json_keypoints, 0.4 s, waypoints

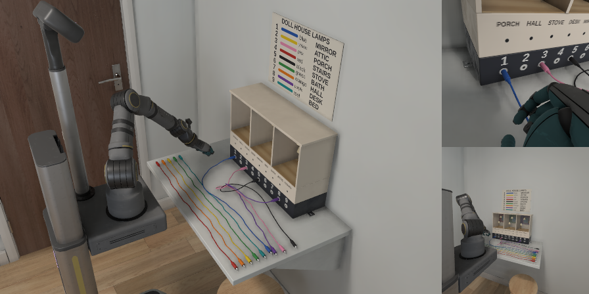R 507 268 69, 27 47 -84, 66 -73 -20, 8, tips 15 24 91, 15 54 91, 5 36 62. Base. Camera -234 -1272 1189, 40 74 -54, 88 -47 0
{"arm": {"points": [474.7, 211.3, 170.3, 497.2, 278.0, 72.1, 515.9, 257.5, 66.5], "thumb": [14.8, 24.4, 90.8], "index": [14.8, 54.5, 91.4], "middle": [5.3, 36.2, 61.8]}, "base": [0.0, 0.0, 0.000]}

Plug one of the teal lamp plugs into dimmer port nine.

{"arm": {"points": [446.0, 234.4, 161.2, 435.8, 306.5, 64.8, 462.3, 297.0, 59.1], "thumb": [14.8, 24.5, 90.9], "index": [14.8, 54.3, 91.4], "middle": [5.3, 36.6, 61.6]}, "base": [0.0, 0.2, 0.000]}
